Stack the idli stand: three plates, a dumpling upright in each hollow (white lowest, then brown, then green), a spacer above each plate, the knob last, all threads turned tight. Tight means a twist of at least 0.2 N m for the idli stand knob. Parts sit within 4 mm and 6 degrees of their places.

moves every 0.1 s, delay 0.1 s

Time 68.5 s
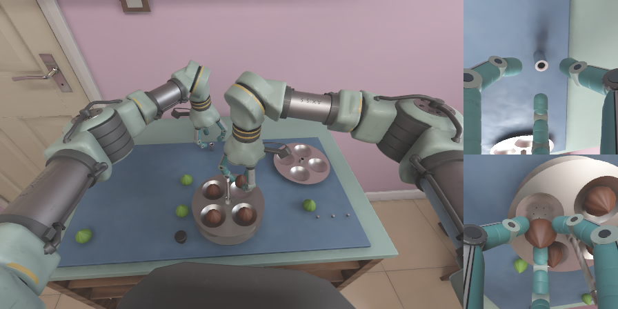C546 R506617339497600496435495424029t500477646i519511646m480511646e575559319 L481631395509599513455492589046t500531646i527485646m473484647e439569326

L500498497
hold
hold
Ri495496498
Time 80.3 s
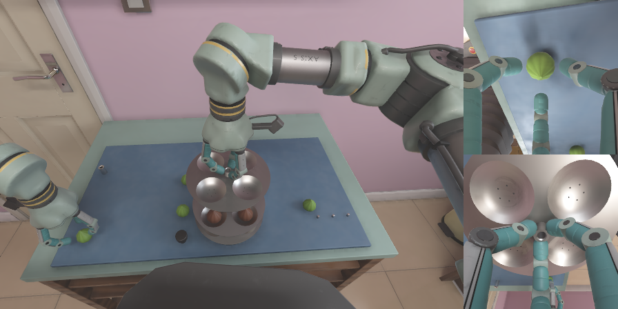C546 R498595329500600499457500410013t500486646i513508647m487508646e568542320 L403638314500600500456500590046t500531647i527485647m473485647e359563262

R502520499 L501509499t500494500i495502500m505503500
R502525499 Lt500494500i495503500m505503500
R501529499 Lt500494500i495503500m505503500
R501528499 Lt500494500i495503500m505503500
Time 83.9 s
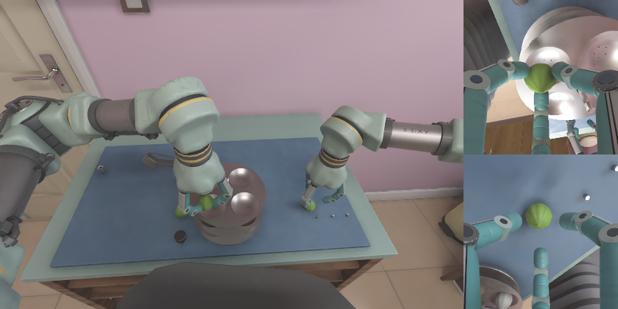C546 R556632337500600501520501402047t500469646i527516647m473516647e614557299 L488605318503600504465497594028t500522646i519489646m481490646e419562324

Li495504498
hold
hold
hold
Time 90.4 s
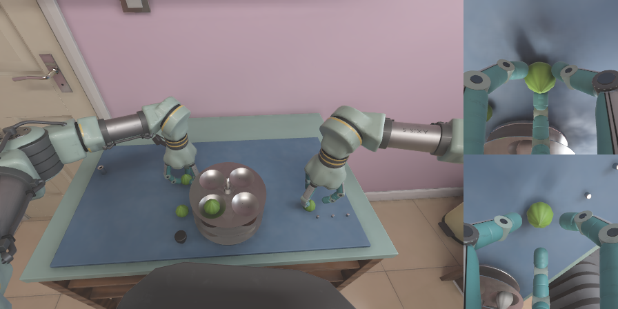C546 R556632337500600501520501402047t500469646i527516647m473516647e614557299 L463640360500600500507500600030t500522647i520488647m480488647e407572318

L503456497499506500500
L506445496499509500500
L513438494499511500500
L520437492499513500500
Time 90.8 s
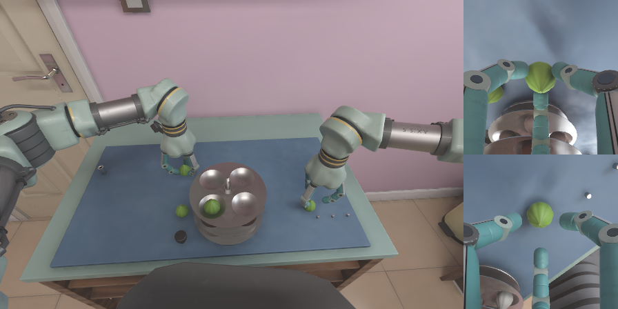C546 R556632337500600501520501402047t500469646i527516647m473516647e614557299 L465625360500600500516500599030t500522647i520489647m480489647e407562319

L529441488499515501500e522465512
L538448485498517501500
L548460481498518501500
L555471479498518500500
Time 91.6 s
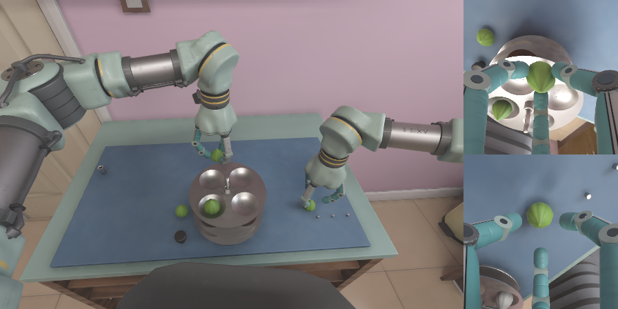C546 R556632337500600501520501402047t500469646i527516647m473516647e614557299 L495603348498600497551504586029t500522647i520489646m480489647e430547327

L539503472499515501500
L523505476499511500500
L509505484499507500500
hold
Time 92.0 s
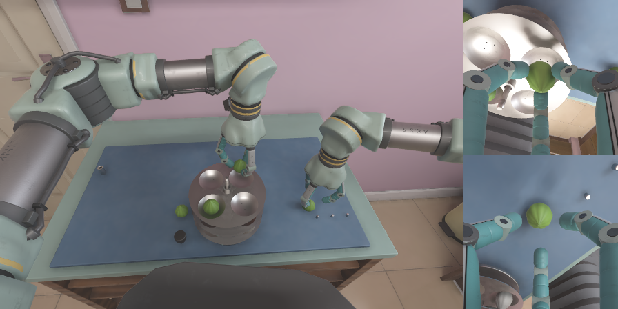C546 R556632337500600501520501402047t500469646i527516647m473516647e613557299 L506605341496600496563505577029t500522647i520489646m480489647e439548328

L499500496
L499499498
hold
hold
L500508499
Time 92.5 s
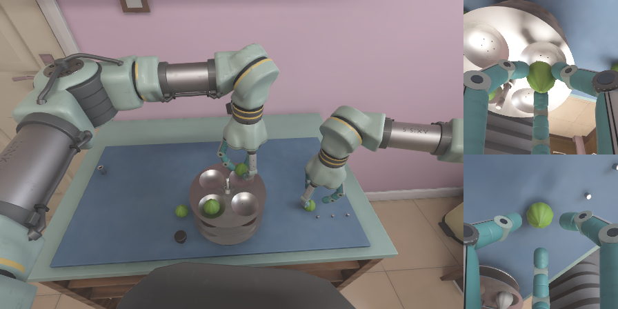C546 R556632337500600501520501402047t500469646i527516647m473516647e614557299 L506605340496600496564506576029t500522647i520489646m480489647e439548328

L500516500
L500521500
L500519500t500497499i496501499m504502498
Lt500499500i499500500m501501500
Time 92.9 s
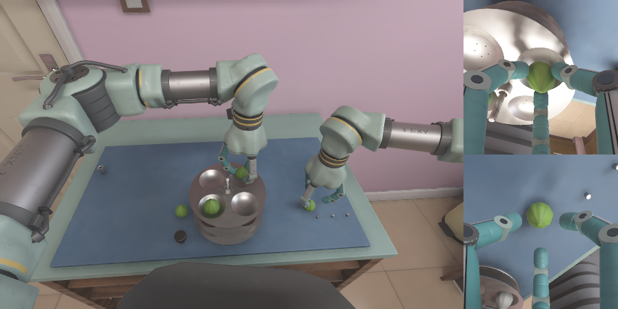C546 R556632337500600501520501402047t500469646i527516647m473516647e614557299 L506610340496600496564506576029t500522647i520489646m480489647e439551328

L499504499t500501500i501500500m499500500
L499498499t500502500i502499500m498499500
L498494499t500504500i503499500m497498500
L497487500500499499500t500505500i504498500m496498500e498499500
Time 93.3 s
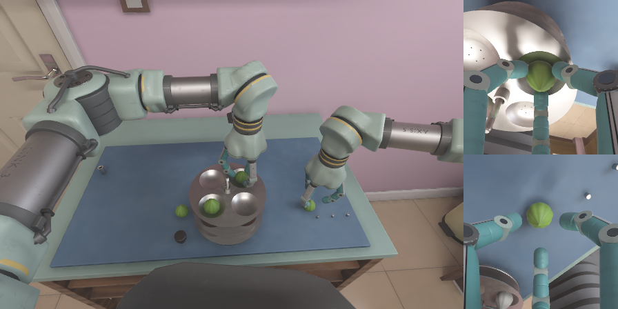C546 R556632337500600501520501402047t500469646i527516647m473516647e614557299 L506612340496600496564506576033t500524647i522488647m478488647e440552328

L493479503500499498500t500508500i505497500m495497500e493492499
L482474513500498497500e483487498
L470472525501498497500i503498500e473484496
L457475534501498496500t500501500
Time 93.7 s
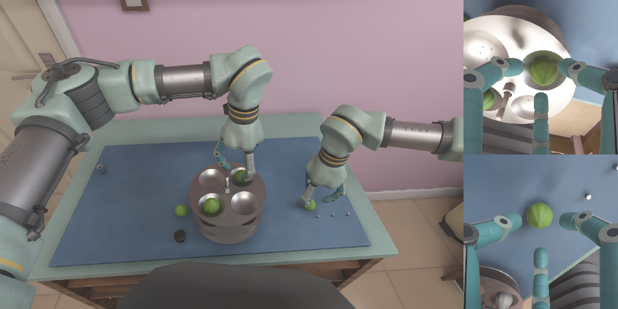C546 R556631337500600501520501402047t500469646i527516647m473516647e614557299 L502604344499600496563504578045t500531647i526485647m473485647e435548327

L448481534501498496500
L441487520500498496500
L438490502500497495500
L440494480501497495500
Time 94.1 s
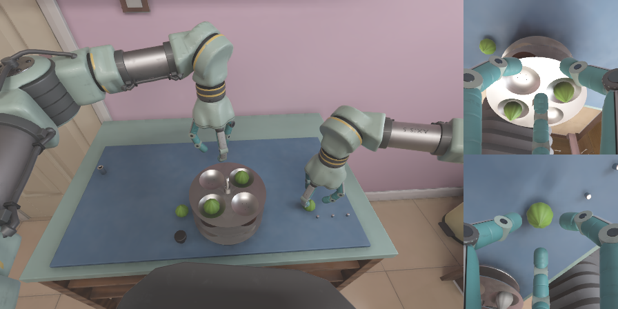C546 R556632337500600501520501402047t500469646i527516647m473516647e614557299 L485600352503600496561501579046t500532647i527484647m473485647e419546324

R499498499 L445499463501497496500
L453512455501498496500
L461526455500498496500
L470543464500497496500
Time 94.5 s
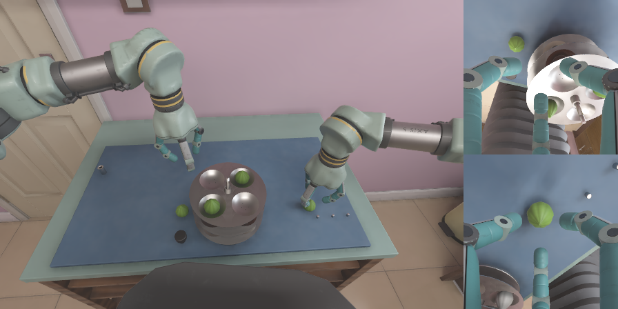C546 R556631337500600501520501402047t500469646i527516647m473516647e614557299 L469603340509600498559496581046t500532647i527484647m473485647e399551315

L478555473500497496500
L486561483500497496500
L492560489500498496500
L496550494500498497500
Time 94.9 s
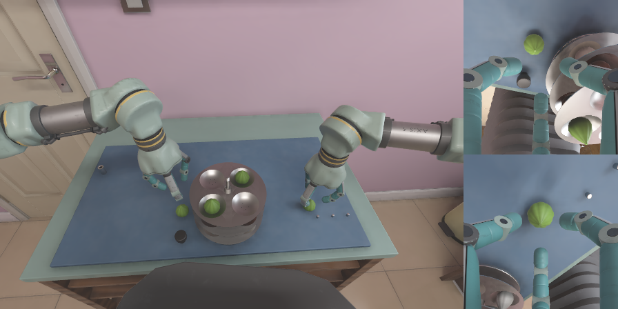C546 R556631337500600501520501402047t500469646i527516647m473516647e614557299 L463621333514599499556494583047t500532647i527484647m473485647e390564308

L498538496
L499522498501499499500
hold
L500503499
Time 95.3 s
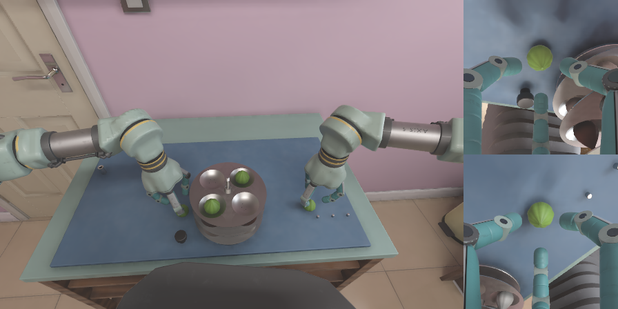C546 R556631337500600501520501402047t500469646i527516647m473516647e614557299 L463631333515599499555492583047t500532647i527484647m473485647e389570306

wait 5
L501498499
hold
hold
L502505500
L503512500
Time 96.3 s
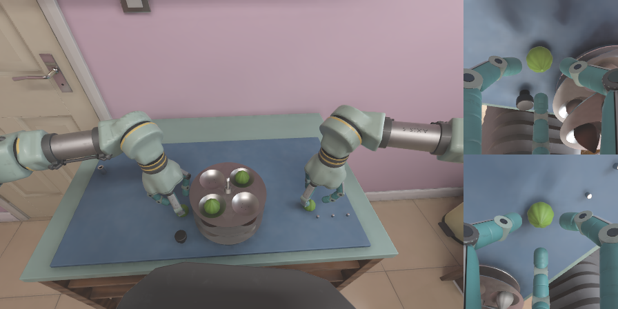C546 R556631337500600501520501402047t500469646i527516647m473516647e614557299 L463632333515599499555492583047t500532647i527484647m473485647e389570306

L503520499
L503523499
L501520499
L500515499t500496500i496502500m505502500
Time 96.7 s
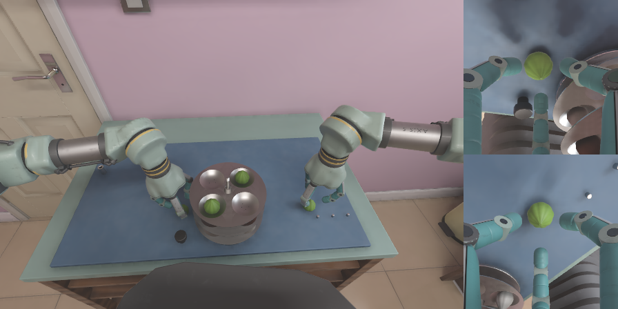C546 R556631337500600501520501402047t500469646i527516647m473516647e614557299 L464638333515599499555492583047t500532647i527484647m473485647e390574306

L500509499t500495500i495503500m506503500
L500505499t500495500i495503500
Lt500495500i495503500m505503500
Lt500495500i495503500m505503500
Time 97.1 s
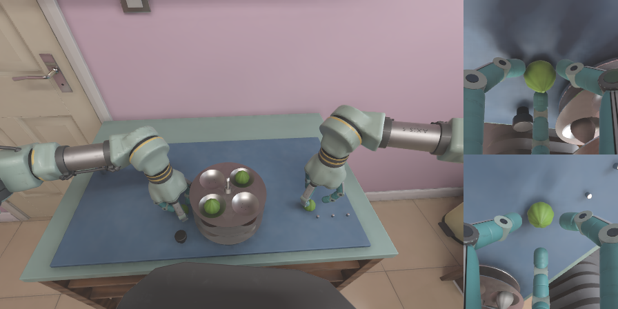C546 R556631337500600501520501402047t500469646i527516647m473516647e614557299 L464641333515599499555492583036t500526647i523487647m478487647e391576306

Lt500495500i495503500m503502500
Lt500499500i498501499m502501499
Lt500497498i494503497m507504497
Lt500494498i491505496m510505496
Lm509505496
Lt500495498i492504497
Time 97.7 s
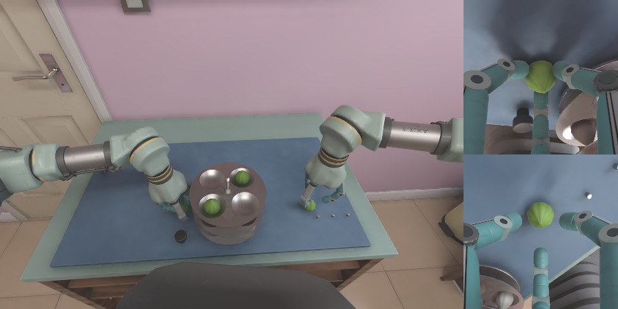C546 R556631337500600501520501402047t500469646i527516647m473516647e614557299 L464642333515599499555492583030t500523647i520489647m480489647e390576306

hold
hold
L500496499t500495498
L500492499500501500500
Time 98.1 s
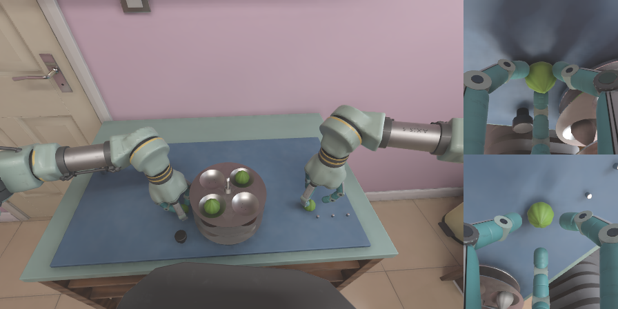C546 R556631337500600501520501402047t500469646i527516647m473516647e614557299 L464642333515599499555492583029t500523646i520489647m481489647e391576306

L500481499500503500500
L501470501500506501500
L502455505500509501500
L504445510500513502500
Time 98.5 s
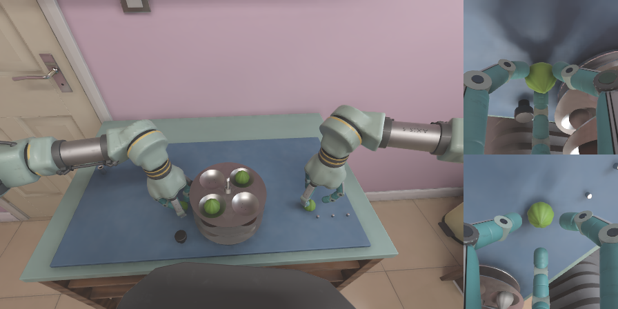C546 R556631337500600501520501402047t500469646i527516647m473516647e614557299 L464634333515599499559492580028t500523646i520489647m481490647e391571307

L506438517500516503500
L508437523501519503500
L512440528501520503500
L515445529501522503500
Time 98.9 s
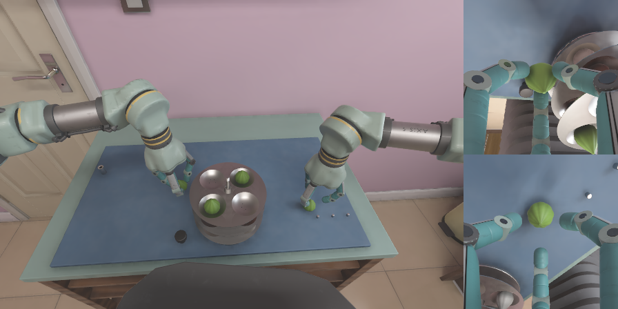C546 R556631337500600501520501402047t500469646i527516647m473516647e614557299 L466615340511599497574494567028t500522646i519489647m481490646e396557313

L524455521501523504500
L532466510502523504500
L542483493502521503500
L545497481502518503500
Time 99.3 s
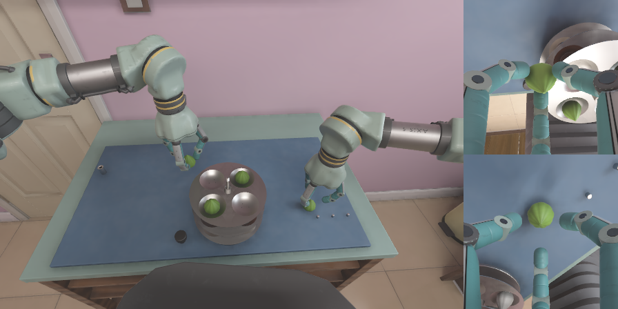C546 R556632337500600501520501402047t500469646i527516647m473516647e614557299 L475603345506600496588497547028t500522646i519489647m482490646e407546319

L540505476502514502500
L530508478502509501500e524509510
L517506486501505500500
L508503492i494504497m506503498
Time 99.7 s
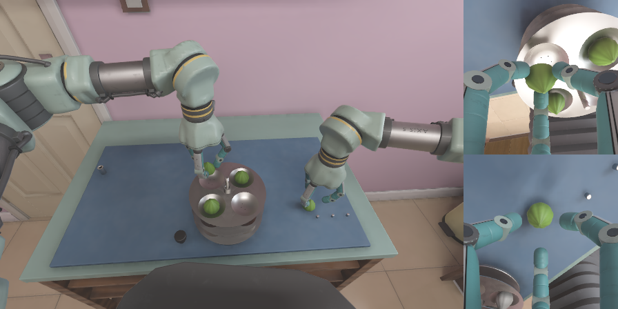C546 R556632337500600501520501402047t500469646i527516647m473516647e614557299 L486605339504600497594498535028t500522646i519489647m482490646e416548323

hold
hold
hold
R499505499 L499508499
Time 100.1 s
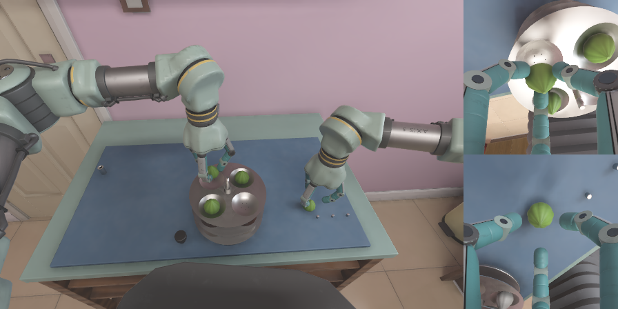C546 R556632337500600501520501402047t500469646i527516647m473516647e614557299 L487605338504600497594497534028t500523646i519489646m482490647e417548323

R499512499 L499516500
R499520500 L499521500
R499523500 L499518500t500496499i495503498m505503498
R499521500 L499511499t500499499i498501499m502501499
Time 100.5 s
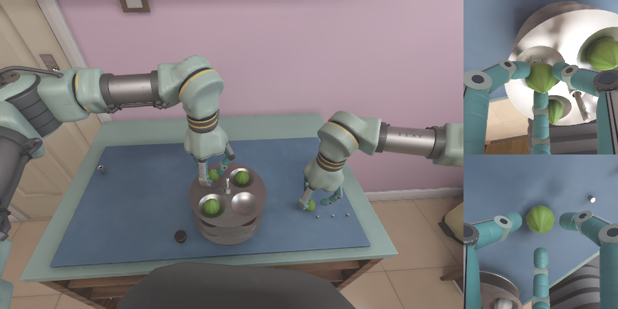C546 R556637337500600500520500402047t500469646i527516647m473516647e613560299 L487611338504600497594497534028t500523646i519490646m482490647e416552323

R499516499t500504500i496497500m504498500 L500504499t500501500i501500500m499500500
R499509499i495497500m505497500 L500498498t500502500i502499500m498499500
Rt500504500 L499494499t500503500i503498500m497498500
R500501499t500504501i495497500m505497500 L497487501t500504500i504497500m496498500
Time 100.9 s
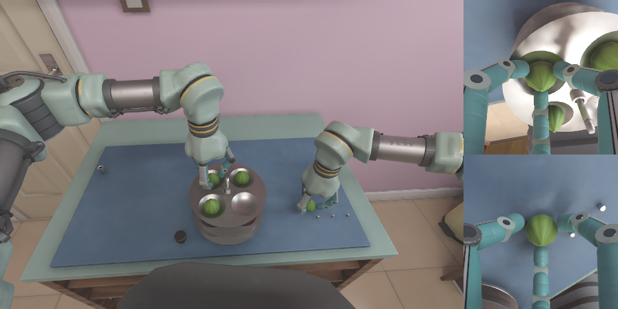C546 R556642337500600501520501402038t500472646i523513647m477513647e612563300 L487612338504600497594497534032t500525646i521489646m480489647e416552323

Rt500504501i495497500m505497500 L492481505500499500500t500506500i506496500m493496500
Rt500505500i495497500m505497500 L479480512500495500500
Rt500506499i500500499m500500499 L464484520500490500500
Rt500504499i495497498m505497498 L450495523500485500500
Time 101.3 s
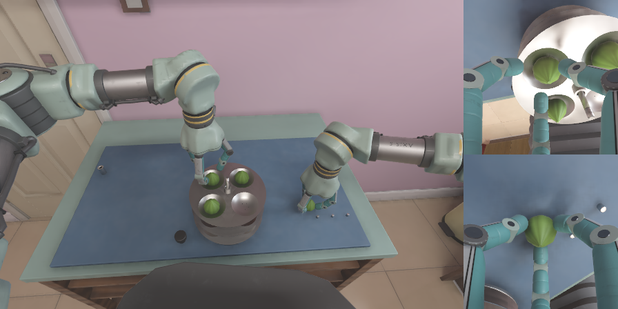C546 R556642338500600501520501402032t500476647i521512647m479512648e612563300 L482606342504600497592497538045t500530646i527485646m473485647e412549322

Rt500506497i491495496m510495496 L442504523501481501500t500501500
L438512520501479501500
L437515519501477501500
Rm508495497 L437517518500477501500
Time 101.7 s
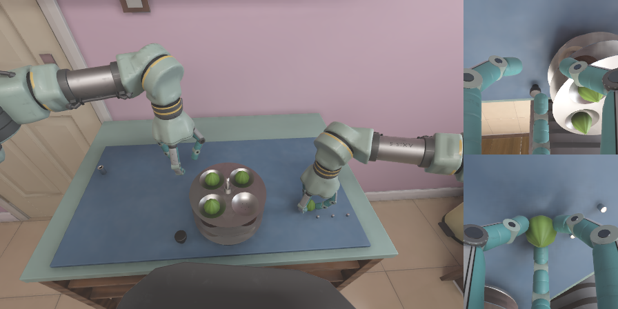C546 R556642337500600501520501402030t500477646i520511647m481512647e613563300 L463609349504600499582498558046t500531646i527485646m473485647e399550315

L437517517500477501500
R500496499 L437518517500477502500
R499491498500501500500 L437518517501477502500
R494481495500502500500 L437518517501477502500
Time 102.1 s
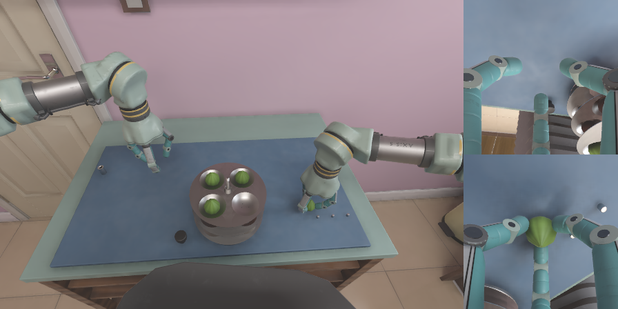C546 R556642337500600501520501402029t500477646i520511647m481511647e613563300 L445614355503600499566499575046t500531646i527485647m473485647e391553310

R488471491500504501500 L438519516501477501500
R477461484500506501500 L438518516500477501500
R467454478500508501500i493498497m506496497 L437518516500477501500
R460451473500510501500t500504499i494498498m504497498 L437518517500477501500
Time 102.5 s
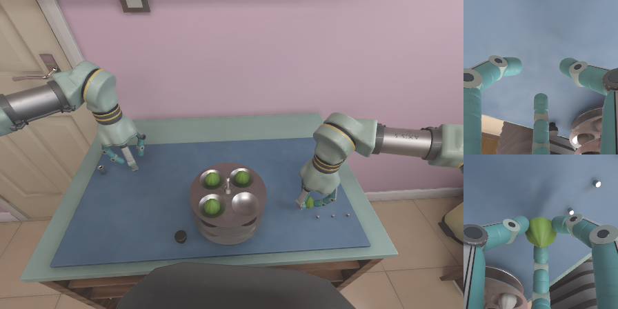C546 R551633335499600501515501401029t500477646i519511647m481511647e613560300 L425621360502600500545499589047t500531646i527485647m473485647e383556303

R456450471501511501500 L438518517500477502500
R455451470501511501500i495498498m505497498 L440518516500478502500
R453452470501511502500 L444516515500480502500
R451455472500511502500 L454513512501483501500
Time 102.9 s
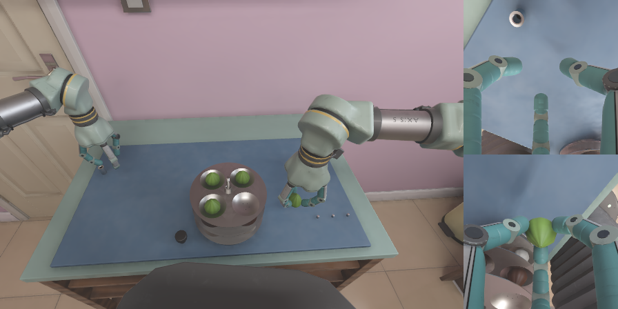C546 R535615325498600502501502400029t500477647i519511647m481511647e605551306 L403628367501600499518500598047t500531646i527485647m473485647e381560300

R447459475500512502500 L466509509501487501500
R444469483500512502500 L480504505
R443480491501511502500 L491501502500496501500
R452494501501509501500 L498499500
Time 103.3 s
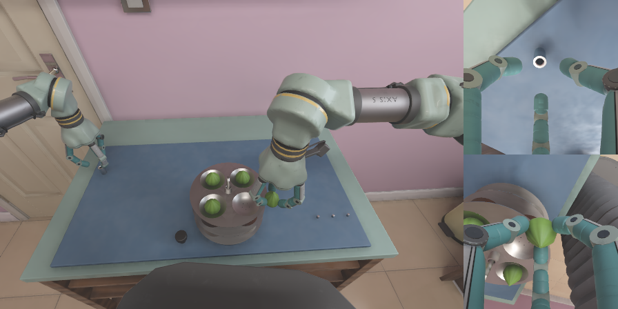C546 R518604318497600503488503401029t500477647i519511647m481511647e590547314 L393631369500600500507500600047t500531646i527485647m473485647e381561300

R464503507501506501500
R480506507
hold
hold
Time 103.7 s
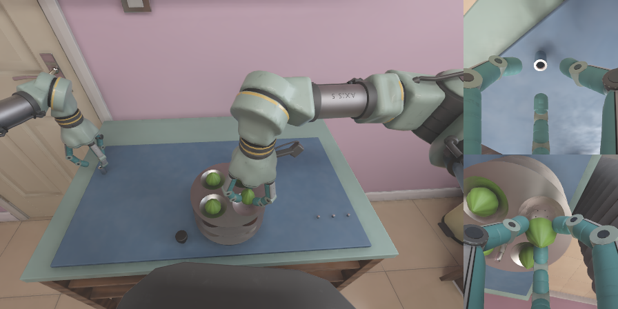C546 R508605320496600504483503402029t500477647i519511647m481511647e581548317 L394631369500600500506500600047t500531646i527485647m473485647e381561300

hold
hold
hold
hold
hold
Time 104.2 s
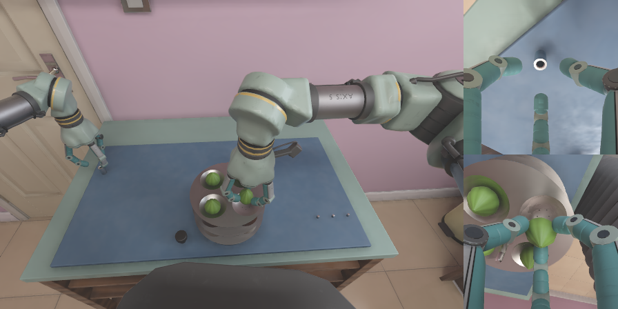C546 R508605321496600504483503402029t500477647i519511647m481511647e581548317 L394631369500600500506500600047t500531646i527485647m473485647e381561300

R502498499
Ri495496498
hold
hold
hold
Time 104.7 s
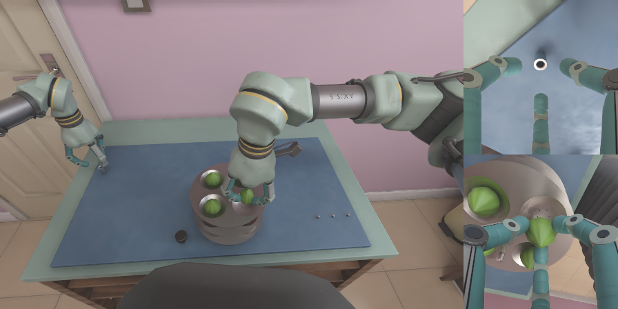C546 R508605321496600504483503402029t500477647i519511647m481511647e581548317 L394631369500600500506500600047t500531646i527485647m473485647e381561300

R502508498 L500504499t500492500i496502500m505502500
R502517497 L499511499t500491500
R502522497 L499519499t500496500i496502500m505503500
R502519498t500503499i496498498m504497498 L500523499t500497500i496502500m505503500
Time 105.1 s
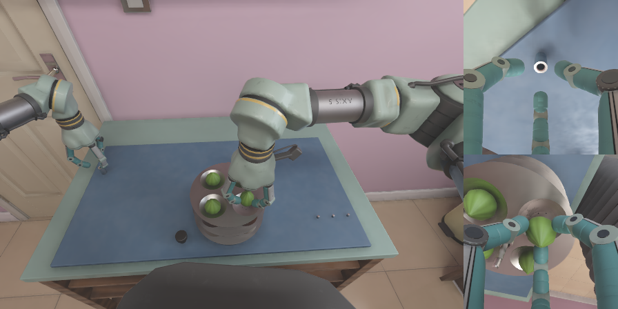C546 R509609320496600504483503402029t500477647i519511647m481511647e581551317 L393634370500600500506500600036t500524646i524487646m477487647e382563301

R501511498t500501500i499499500m501499500 L500521499t500498500i496502500
Rt500499500i501500500m499500500 L500515499t500496500i496502500m505503500
R501498498t500498500i502501500m498501500 L501508498t500496500i496502500m505503500
R501495498t500497500i503502500m497502500 L501504498t500496500i496502500m505503500
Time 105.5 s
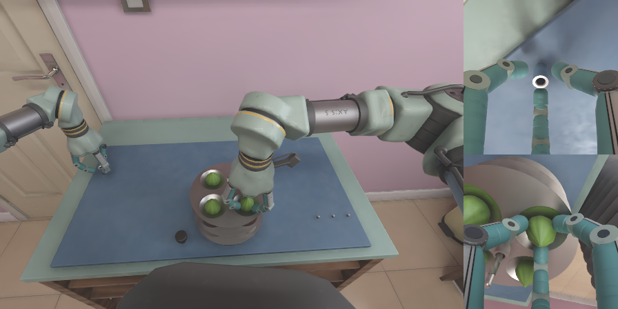C546 R509612320496600504483503402032t500475647i520511647m479512647e581553317 L393640370500600500506500600026t500521646i520489647m482490647e383566301

R504487496t500496500i504503500m496502500 Lt500495500i496502500m505503500
R509480494t500494500i506504500m494504500 Lt500495500i496502500m505503500
R523476489499500500500 Lt500495500i496502500m505503499
R538476486 Lt500495500i496502500m503502499
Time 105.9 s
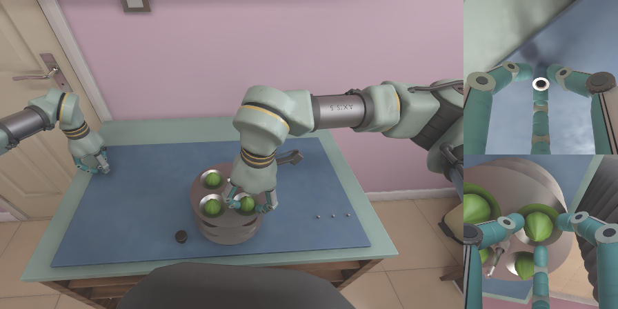C546 R510608319496600504483503402043t500470647i525514647m475515647e582551317 L393641370500600500506500600017t500516647i516491647m487492647e383566301

R554479489499500499500 Lt500501500i496503500m500500499
R562481497499500499500 Lt500498499i496502498m505503498
R566483505499500498500 Lt500497498i495503497m507504497
R567484509 Li496502497
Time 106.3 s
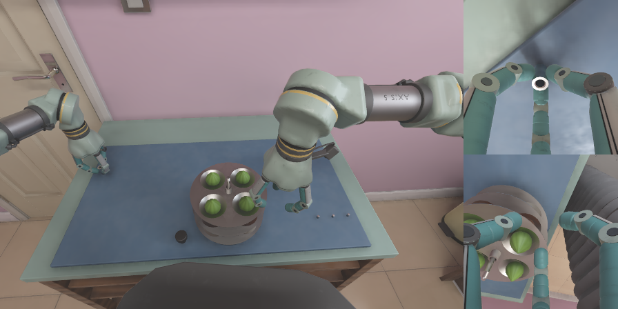C546 R529601317497600503483502401047t500469647i527515647m473516647e601545308 L393641370500600500506500600014t500515647i514492647m488493647e382566301

R567484512499500498500 Lt500496498
R566484512498500498500 Lm505502498
R565485513 L501495499
R561486512 L502491498
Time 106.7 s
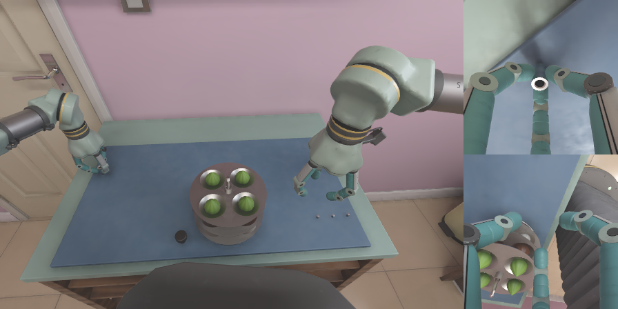C546 R550597322499600501483501401047t500469647i527515647m473516647e617541296 L393641370500600500506500600013t500514646i514492646m488493647e382566301

R551488510499500499500 L508483496
R539490507 L516476492
R523493504 L531469487
L543466483
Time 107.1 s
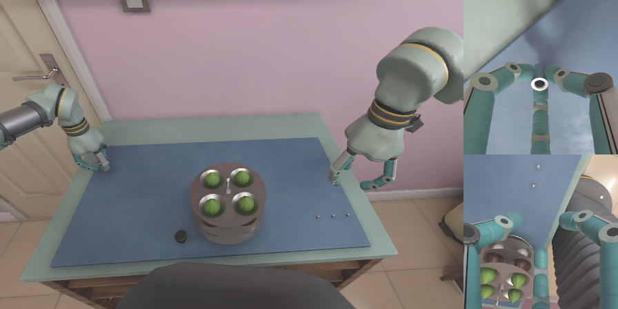C546 R564593325499600500483500401047t500469647i527515647m473516647e624539287 L397635368500600500506500600013t500514646i514492646m488493647e381563300

L553466479
L557467477i495501498m505504497
L559468476
L560469475
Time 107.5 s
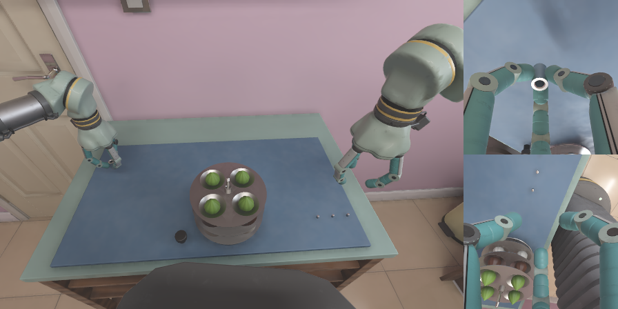C546 R565593325500600500483500401047t500469647i527515647m473516647e625539287 L414625361500600500506500600013t500514646i514492646m488494647e380559300

L560469475
L561470475
L561470476
L560470476
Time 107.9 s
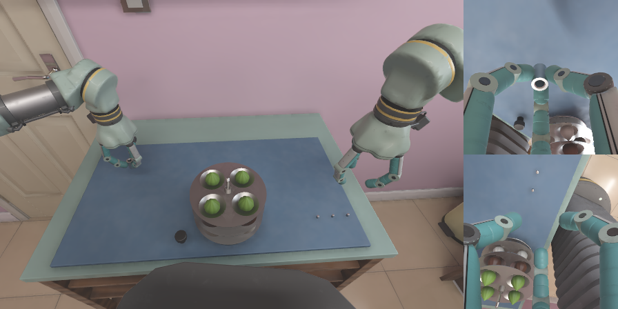C546 R565593325500600500483500401047t500469647i527515647m473516647e625538287 L434615354500600500506500600013t500514646i514492646m488494647e384555304

L560470476
L560470476
L560470476
L560471475e539491526
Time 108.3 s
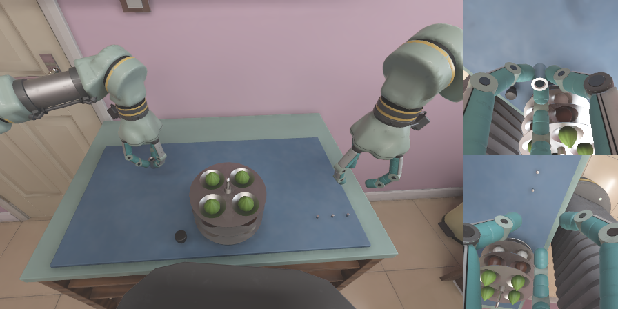C546 R565593325500600500483500401047t500469647i527515647m473516647e624538287 L453606347500600500506500600013t500514646i514492646m488494647e393551311

L560471475e543491526
L561473475i496502498m506502498
L561474475
L561476475
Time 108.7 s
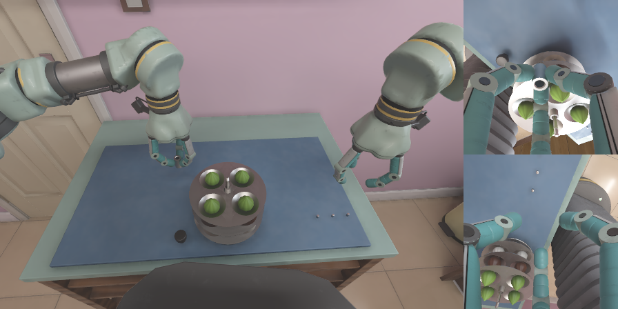C546 R565593325500600500483500401047t500469647i527515647m473516647e624538287 L473597339499600500506500600013t500514646i514492646m488493647e406547319

L560481475
L558486476
L548492480
L537497485
